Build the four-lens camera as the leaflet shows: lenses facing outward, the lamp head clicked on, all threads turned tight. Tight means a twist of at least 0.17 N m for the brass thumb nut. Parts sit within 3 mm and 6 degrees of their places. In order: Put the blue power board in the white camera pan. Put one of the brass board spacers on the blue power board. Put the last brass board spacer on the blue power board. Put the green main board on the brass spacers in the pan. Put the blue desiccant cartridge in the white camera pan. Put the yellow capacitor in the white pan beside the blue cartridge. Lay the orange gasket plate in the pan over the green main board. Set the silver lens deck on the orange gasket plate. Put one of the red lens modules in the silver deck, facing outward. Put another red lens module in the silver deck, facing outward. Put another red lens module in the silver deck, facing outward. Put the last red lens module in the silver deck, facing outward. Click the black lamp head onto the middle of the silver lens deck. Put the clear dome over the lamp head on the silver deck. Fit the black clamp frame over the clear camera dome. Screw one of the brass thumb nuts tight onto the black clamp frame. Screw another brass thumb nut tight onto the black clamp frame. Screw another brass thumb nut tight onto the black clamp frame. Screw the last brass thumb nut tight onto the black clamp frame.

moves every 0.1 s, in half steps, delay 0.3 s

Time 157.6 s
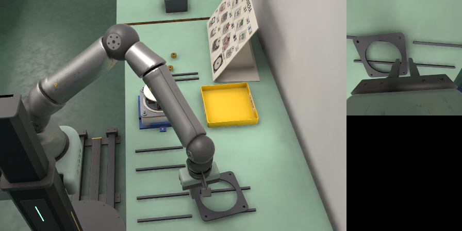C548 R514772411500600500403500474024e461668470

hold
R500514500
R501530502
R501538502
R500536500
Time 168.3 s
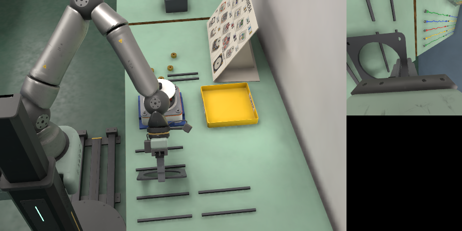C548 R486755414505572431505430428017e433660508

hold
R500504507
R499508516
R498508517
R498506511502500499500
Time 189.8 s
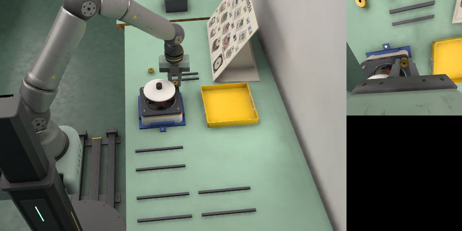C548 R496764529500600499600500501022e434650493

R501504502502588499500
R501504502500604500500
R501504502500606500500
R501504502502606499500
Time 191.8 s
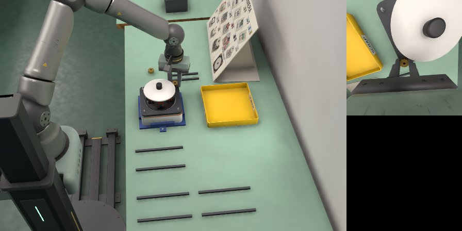C548 R496764529500600500403500526022e418660519

hold
R500502500500500500510
R500502500500500500508
R500500500498498501500
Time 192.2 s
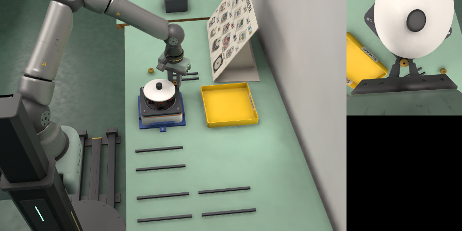C548 R496764529500600500410500544022e417662521

R500496500492484509500
R500494500485462516500
R502496499489430516500
R499498498500402513500
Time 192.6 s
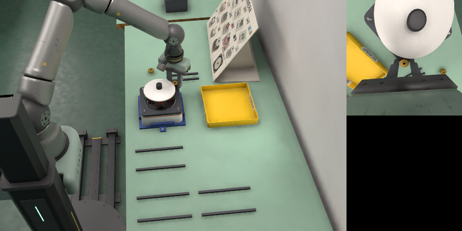C548 R496764529499600499409499541030e417662522

R500498497507390512500
R500500500508388511500
R501500502508386511500
R500498500508386511500
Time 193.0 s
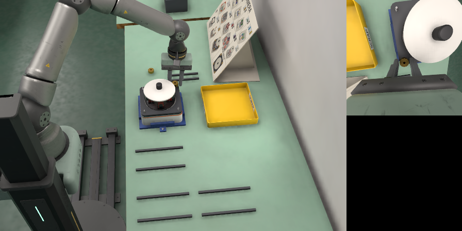C548 R496764529492599490402490484030e421663520

R500500500510388513500
R500500500510388513500
R500500500511388512500
R500500500511388512500
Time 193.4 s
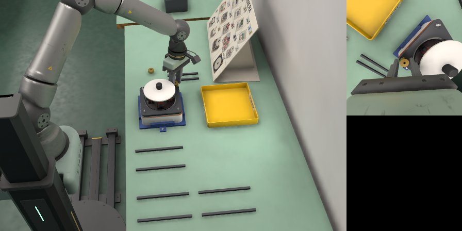C548 R496763529492599490450487414030e426659513

R500500500508386511500
R501500502508386511500
R500500500510388513500
R500500500510388513500
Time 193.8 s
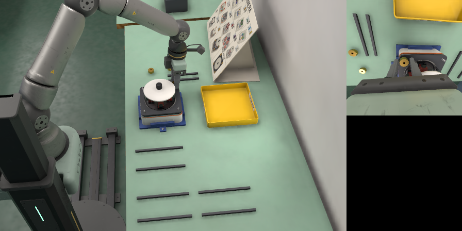C548 R496764529492599490534493406030e430656506

R500500500510388510500
R500500500510388510500
R500500500510388513500
R500500500510386513500
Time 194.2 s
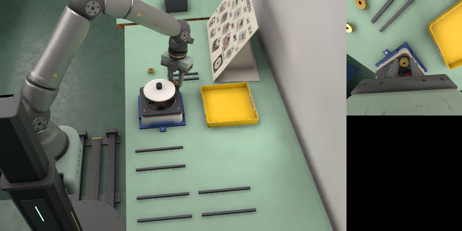C548 R496763529492599490594504465030e435655499

R500500500511386512500
R500500500510388510500
R500500500510388510500
R498500501510388510500
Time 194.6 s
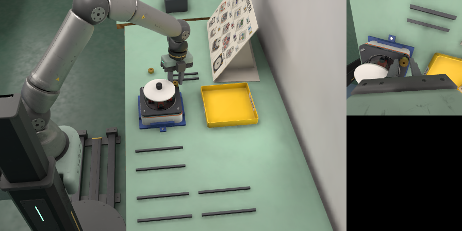C548 R496764529492599490586512549030e439654493

R500502500512386509500
R500502500514392505500
R500502500516422495500
R500502500517456490470
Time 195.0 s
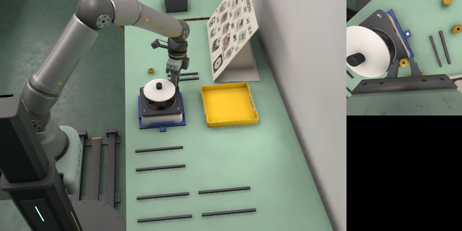C548 R496763529493599491518511598030e443654486

R500502500511480492500
hold
hold
R501502502500508500500
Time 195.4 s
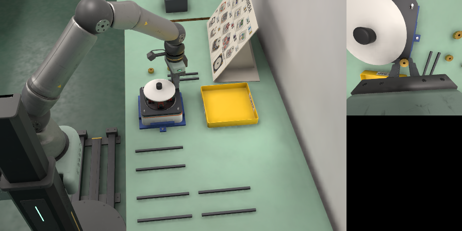C548 R496764529499600499468501595023e444652479

R500502500500548500500
R500502500500590500500
R500502500500608500500
R500502500500610500500
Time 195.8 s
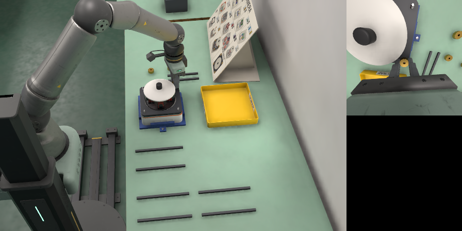C548 R496764529500600500473500596022e443652478

R500502500500610500500
R500502500500612500500
R500502500500610500500
R500502500500610500500
